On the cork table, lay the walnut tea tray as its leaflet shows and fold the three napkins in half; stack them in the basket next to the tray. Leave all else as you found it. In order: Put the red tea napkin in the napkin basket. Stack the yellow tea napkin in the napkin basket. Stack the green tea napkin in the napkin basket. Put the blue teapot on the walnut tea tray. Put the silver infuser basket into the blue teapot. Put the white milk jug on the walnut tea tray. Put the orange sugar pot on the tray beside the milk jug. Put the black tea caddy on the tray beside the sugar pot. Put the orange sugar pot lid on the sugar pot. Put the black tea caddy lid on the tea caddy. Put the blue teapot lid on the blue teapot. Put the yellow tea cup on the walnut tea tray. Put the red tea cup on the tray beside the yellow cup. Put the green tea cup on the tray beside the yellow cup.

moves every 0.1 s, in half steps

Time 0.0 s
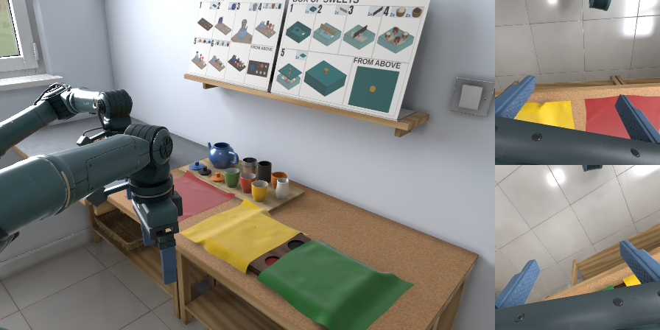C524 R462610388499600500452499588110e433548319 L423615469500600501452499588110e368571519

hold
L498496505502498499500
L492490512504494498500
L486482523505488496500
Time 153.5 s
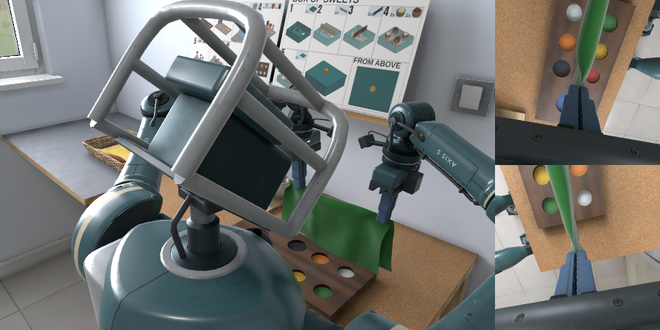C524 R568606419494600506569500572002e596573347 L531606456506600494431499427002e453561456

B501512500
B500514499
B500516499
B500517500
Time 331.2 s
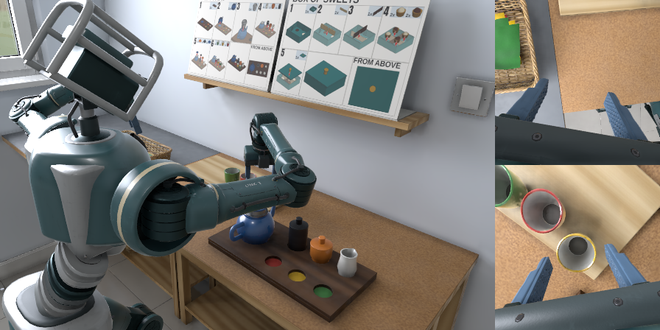C524 R511641532497598521599500511072e527600448 L406607563523597511545499411077e328589543

R499510503
R499510503
R499512503
R499512503
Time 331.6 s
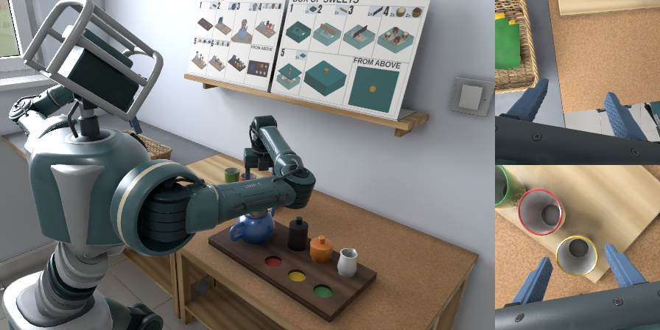C524 R510643533497598521599500511072e527601448 L406607563523597511545499411077e328589543

R501512502
R501510502
R499510503
R499512503
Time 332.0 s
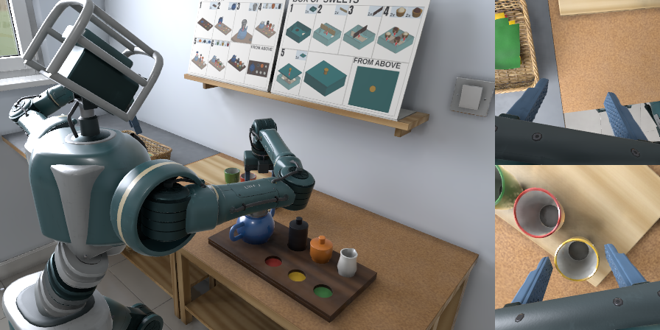C524 R510646533497598521599500511072e527602449 L406607563523597511545499411077e328589543

R499512503
R499510503
R499510503
R498510501
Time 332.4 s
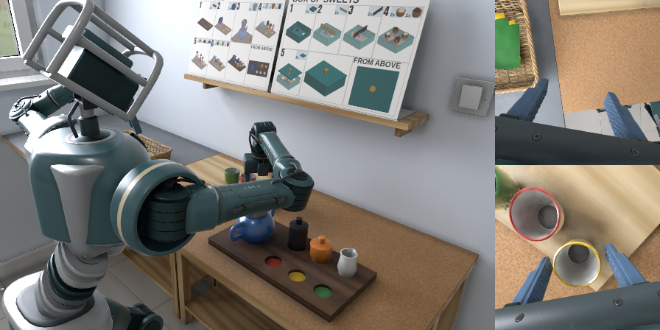C524 R510648534497598521599500511072e526604449 L406607563523597511545499411077e328589543

R498508501
R500506500
hold
hold
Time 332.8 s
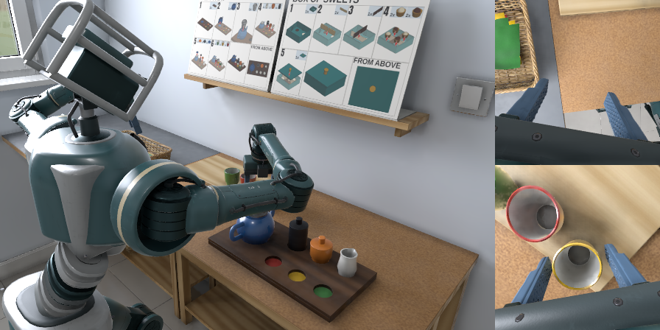C524 R510649534497598521599500511072e526604449 L406607563523597511545499411077e328589543

R500500500500500500490
hold
hold
hold
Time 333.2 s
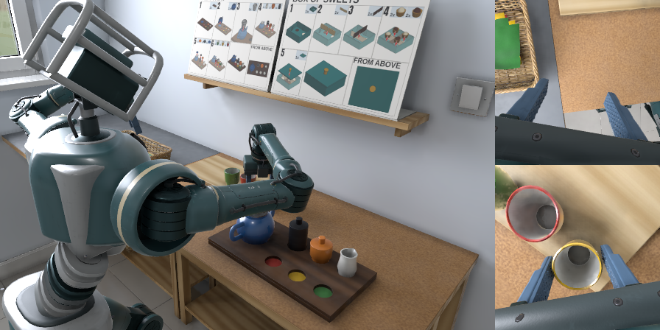C524 R510650534497598521599500511062e526604449 L406607563523597511545499411077e328589543

R500500500500500500490
hold
R500500500500500500487
hold
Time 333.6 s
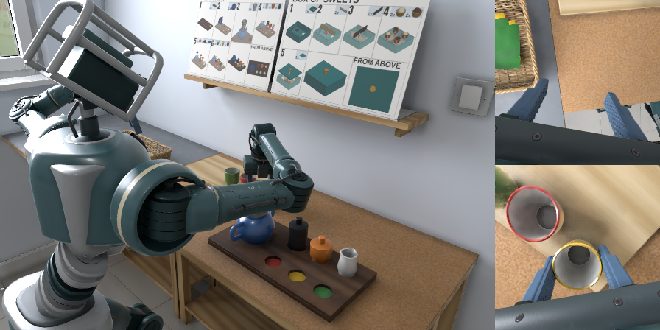C524 R510650534497598521599500511055e526604449 L406607563523597511545499411077e328589543

hold
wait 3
R500488500
R500474500
R499456498
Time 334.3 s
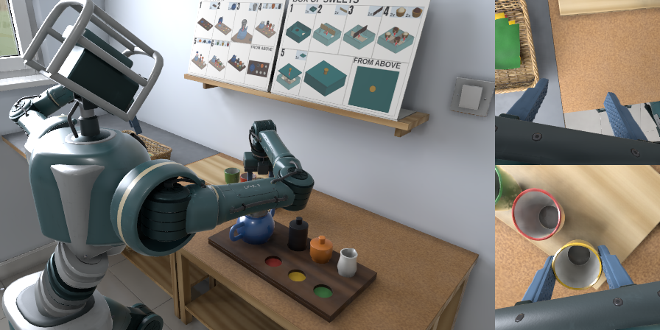C524 R510646534497598521599500511055e526603449 L406607563523597511545499411077e328589543

R499442498
R502432495
R502428490
R504432474
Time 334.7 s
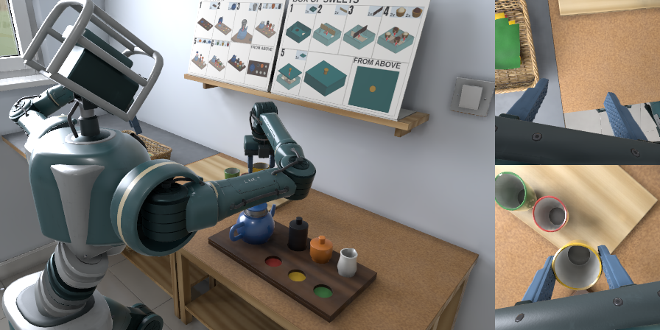C524 R510633533497598521599500511055e527596449 L406607563523597511545499411077e328589543

R506440458
R510444448
R511446445
R510446443
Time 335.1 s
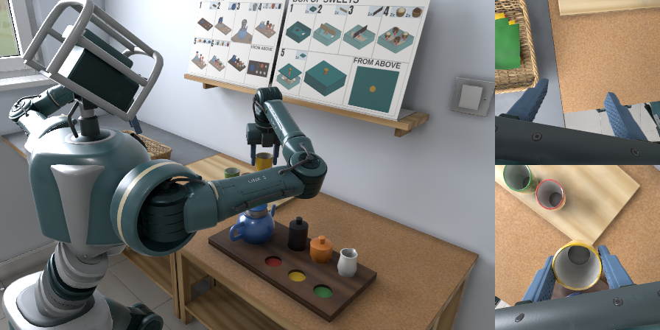C524 R513618521497598521599500511055e532591442 L406607563523597511545499411077e328589543

R511452441
R512464436
R513480429e522480434
R514490426e521486428
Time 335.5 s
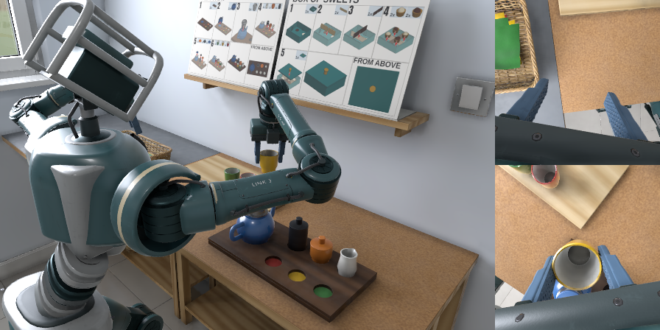C524 R516611506498598521599500511055e536587430 L406607563523597511545499411077e328589543

R515496424e518502427
R515502424e515506424
R515502424e510506424
R514500422e506508428
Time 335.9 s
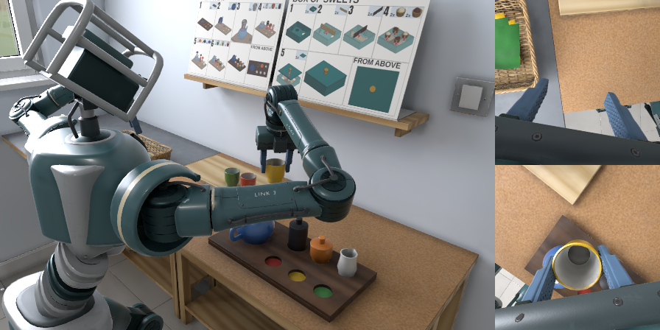C524 R519611489497598521599500511055e540587413 L406607563523597511545499411077e328589543

R512500423
R515500424
R515500424
R514500422
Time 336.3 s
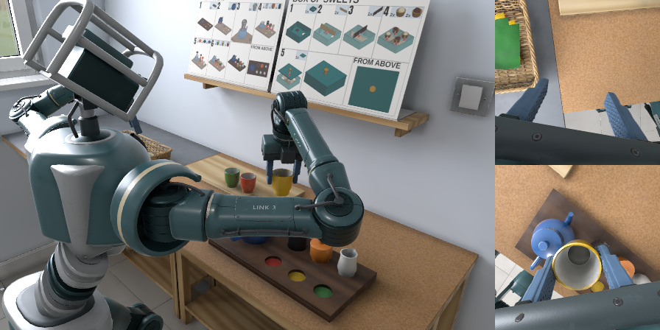C524 R523611472497598521599501511055e539589396 L406607563523597511545499411077e328589543

R514500422
R514500422
R513502425
R512508427
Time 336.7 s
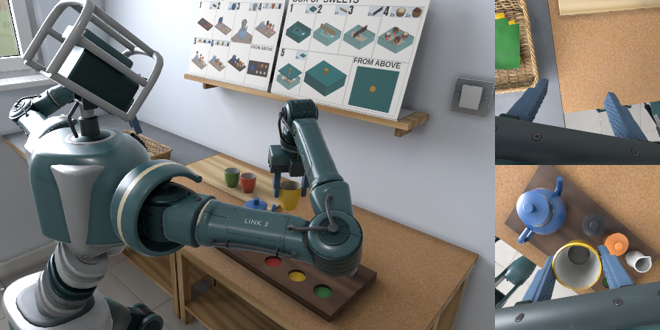C524 R526612455497598521599501511055e535591377 L406607563523597511545499411077e328589543

R514518431
R512534438
R510548443
R511554450499500498500
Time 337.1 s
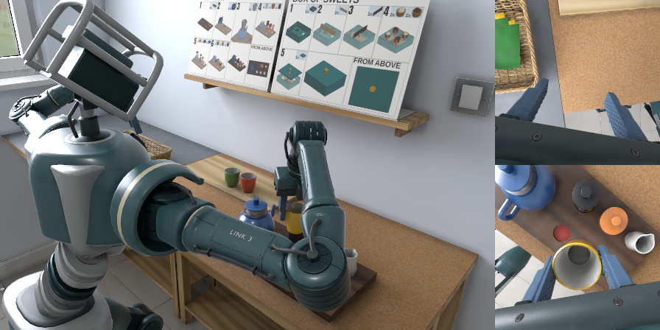C524 R528619442497598521599501511055e526592360 L406607563523597511545499411077e328589543

R510558457
R506566473
R502572488
R501568497
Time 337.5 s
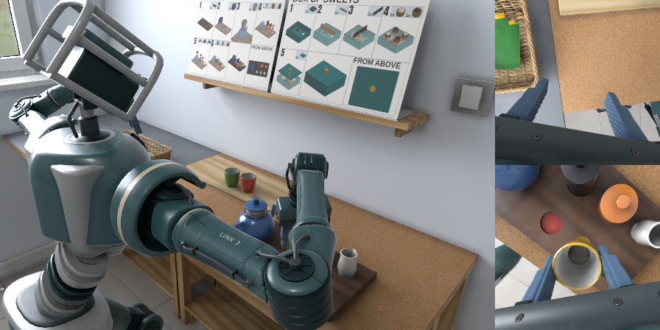C524 R530635436497598521599500511055e518591351 L406607563523597511545499411077e328589543

R502558499
R500544500
R500530500
R500514500
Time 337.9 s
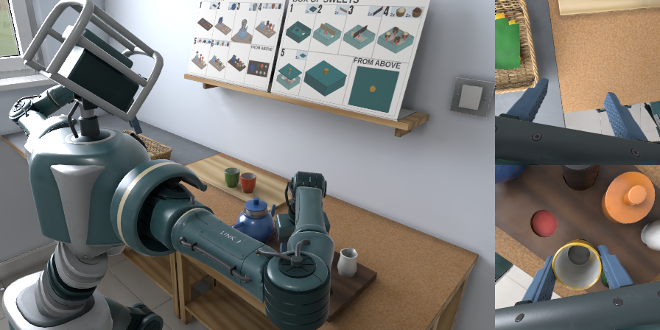C524 R530644436497598521599500511055e517591350 L406607563523597511545499411077e328589543

hold
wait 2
R500502500
R500504500
R500506500
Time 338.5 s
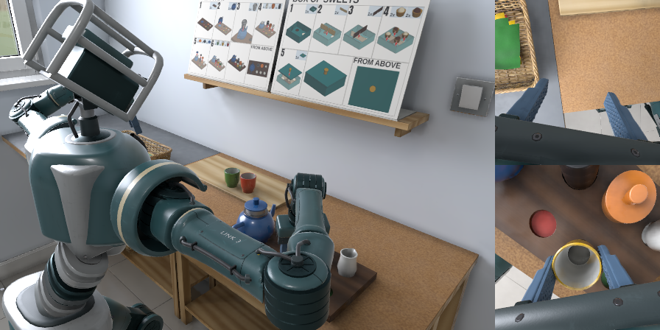C524 R530645436498598521599500511055e517591350 L406607563523597511545500411077e328589543

R500506500
R500506500
R500506500
R500506500
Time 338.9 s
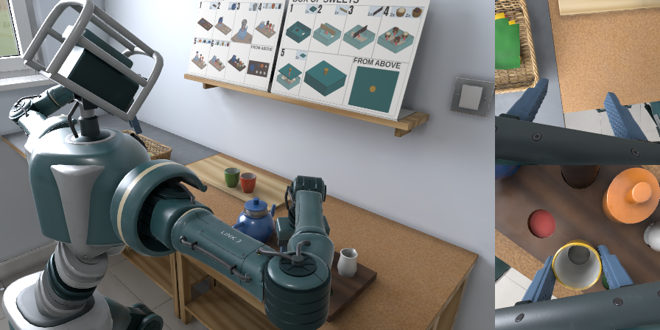C524 R530647436497598521599500511055e517591350 L406607563523597511545499411077e328589543

R500506500
R500508500
R500508500
R500506500
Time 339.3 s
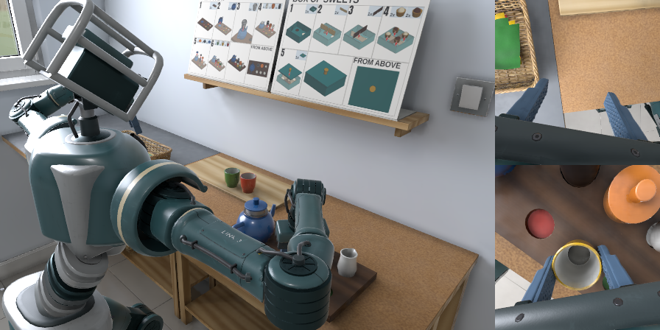C524 R530648436498598521599500511055e517591350 L406607563523597511545499411077e328589543

R500506500
R500508500
R500500500
hold
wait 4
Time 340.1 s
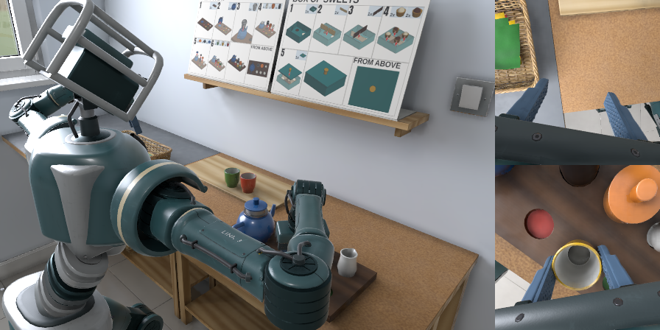C524 R530649436498598521599500511055e517591350 L406607563523597511545499411077e328589543

R500500500500500500510
R499500498500500500507
hold
R500500500
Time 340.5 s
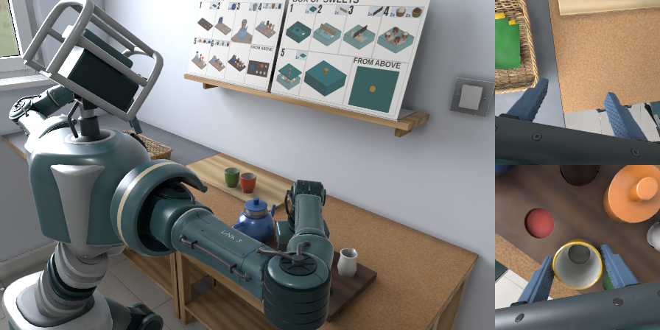C524 R530649436498598521599500511062e517591350 L406607563523597511545499411077e328589543

R500500500501500502510
R500500500
hold
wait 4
R500496500
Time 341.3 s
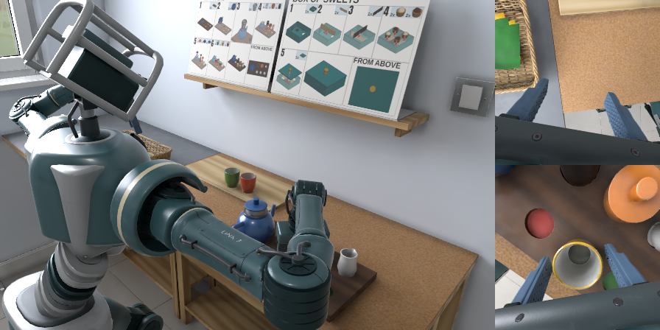C524 R530649436497598521599501511072e516591350 L406607563523597511545499411077e328589543

R500490500
R499480498
R501472497
R500466496
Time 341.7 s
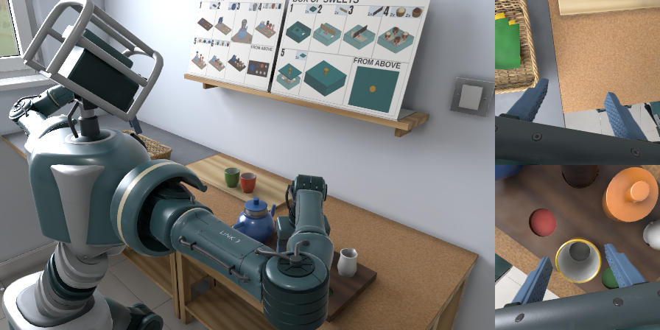C524 R530645435497598521599501511072e516590350 L406607563523597511545499411077e328589543

R500462496
R500462496
R501466497
R501474497
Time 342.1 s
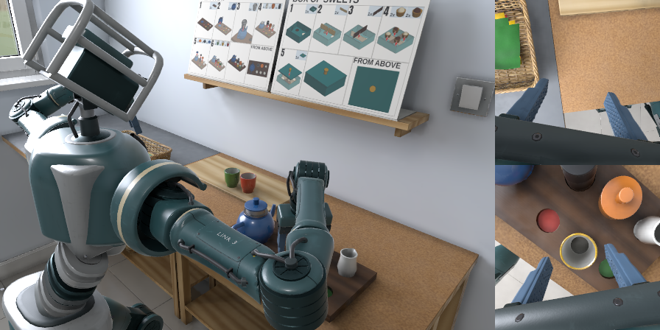C524 R530636434497598521599501511072e516590349 L406607563523597511545499411077e328589543

R499482498
R500490500
hold
R500500500
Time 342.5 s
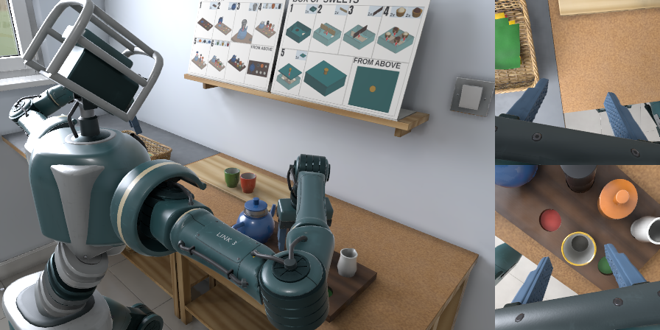C524 R530634434497598521599501511072e516590349 L406607563523597511545499411077e328589543

hold
hold
R498492505
R497482512
R496468521500498500500
